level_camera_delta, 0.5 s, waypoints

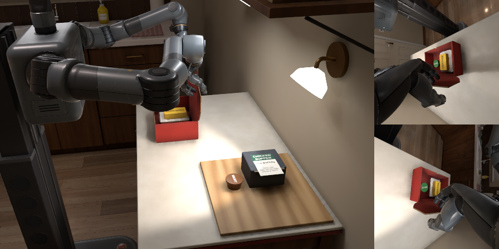R 26 534 1202, 51 83 22, -74 29 60, 41, tips 17 18 123, 26 76 124, 6 76 124, -13 40 66. L -12 536 1529, 54 84 -7, 55 -29 78, 43, tips 17 -16 124, 26 -76 125, 6 -76 125, -13 -40 67. Base. Camera 770, -1 49 87, 100 3 0

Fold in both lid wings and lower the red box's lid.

R496522499503498505482t500510500i499487500m500487500r500500501 L496523500496502504485t500488500i499514500m500500500r500500499 B500500500
